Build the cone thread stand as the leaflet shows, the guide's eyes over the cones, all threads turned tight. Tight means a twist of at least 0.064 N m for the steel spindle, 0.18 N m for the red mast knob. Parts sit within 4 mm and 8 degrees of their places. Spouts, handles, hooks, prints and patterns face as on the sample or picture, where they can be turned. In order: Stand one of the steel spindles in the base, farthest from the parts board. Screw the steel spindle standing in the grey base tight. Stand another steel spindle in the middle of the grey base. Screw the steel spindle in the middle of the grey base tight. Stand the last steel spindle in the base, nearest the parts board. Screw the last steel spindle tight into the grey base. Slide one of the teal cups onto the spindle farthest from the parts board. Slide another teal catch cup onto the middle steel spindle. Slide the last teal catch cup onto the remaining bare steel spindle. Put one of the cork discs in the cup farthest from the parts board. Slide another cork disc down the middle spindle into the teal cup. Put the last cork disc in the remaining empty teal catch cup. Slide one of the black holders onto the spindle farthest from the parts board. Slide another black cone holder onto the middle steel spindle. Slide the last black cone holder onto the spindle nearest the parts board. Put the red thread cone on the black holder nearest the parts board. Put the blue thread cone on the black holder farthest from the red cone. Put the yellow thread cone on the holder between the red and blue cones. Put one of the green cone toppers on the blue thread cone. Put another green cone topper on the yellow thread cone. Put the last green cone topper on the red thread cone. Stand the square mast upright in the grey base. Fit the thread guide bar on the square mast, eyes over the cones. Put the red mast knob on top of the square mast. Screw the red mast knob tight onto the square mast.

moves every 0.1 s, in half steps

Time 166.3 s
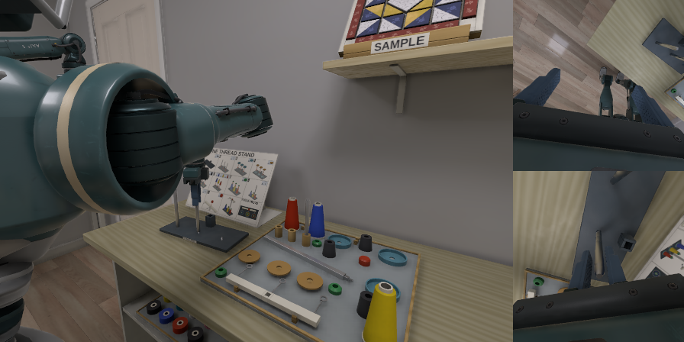C513 R448575450501600500492500600022e496501396 L353501462500600500598500480110e313466403

R500500500500390500500
R500500500500392500500
R500500500500392500500
R500500500500390500500
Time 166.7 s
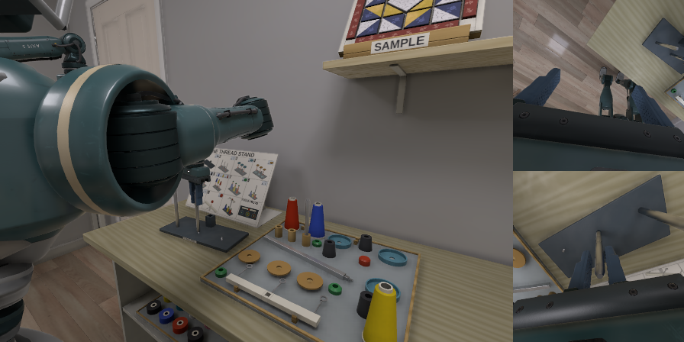C513 R448575451500600500422500562022e497503396 L353501462500600500598500480110e313466403

R500500500500392500500
R500500500501392498500
R500500500501390498500e500500500
R500500500500398500500
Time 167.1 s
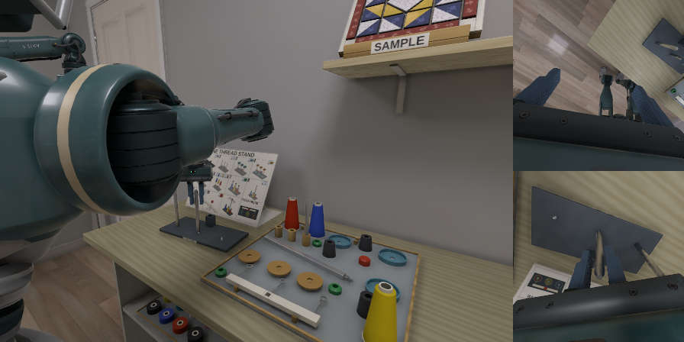C513 R448575450501600500401501487022e497504396 L353500462500600500598500480110e313466403

R500500500500436500500
hold
hold
R500500500500500500478
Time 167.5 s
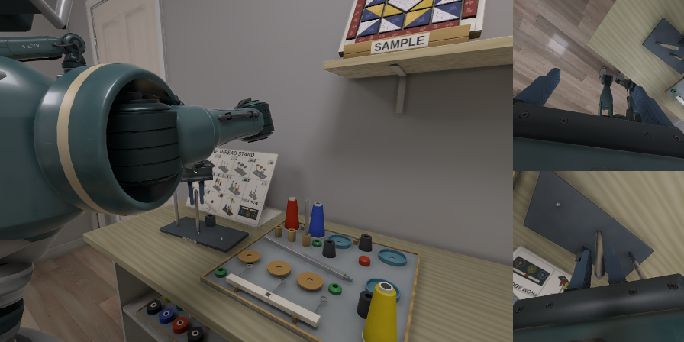C513 R448575450500600500405500469022e497504396 L353501462500600500598500480110e313466403

hold
hold
hold
R500500500500508500500
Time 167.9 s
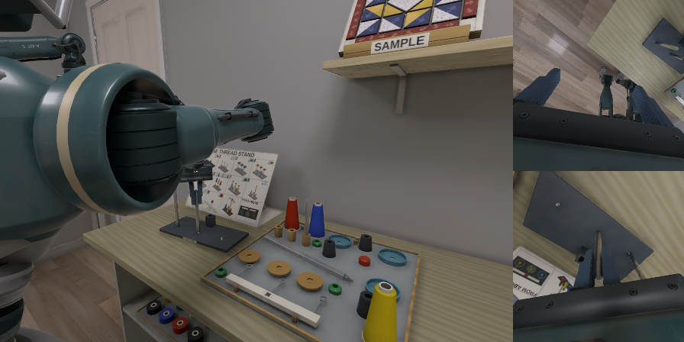C513 R448575450500600500405500469012e497504396 L353501462500600500598500480110e313466403

R500500500500546500500
R500500500500586500500
R502500501499604502500
R502500501499608502500e497488500
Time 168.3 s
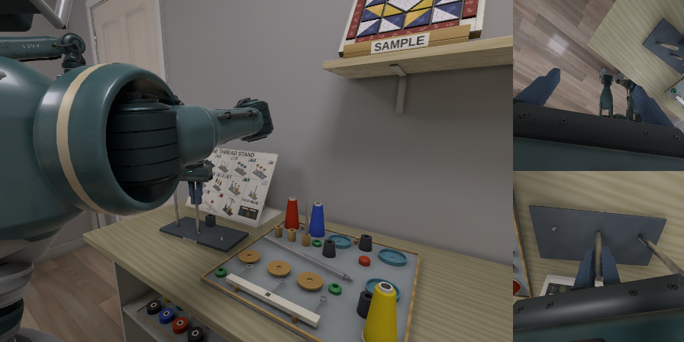C513 R448575450501600500405501530012e497504396 L353501462500600500598500480110e313466403

R502500501499610502500
R503500500499610502500
R503500500499608502500
R503500500500608503500
